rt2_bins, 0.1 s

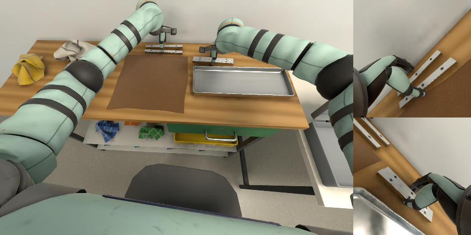R 665 -72 862, 0 0 -100, 100 4 0, 24, tips 13 23 104, 17 59 105, 3 59 105. L 716 163 881, 0 0 -100, -100 -7 0, 60, tips 12 -3 105, 18 -75 106, 4 -76 106. Base. Head 8 55. Camera 147 10 1313, 42 8 -90, 14 -99 -2

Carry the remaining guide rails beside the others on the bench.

0 128 128 128 128 128 128 227 128 128 128 128 128 128 128 128 128 128 128 126 128 128 128 63 128 129 128 128 128 128 128 128 128 128 128 128 128 128
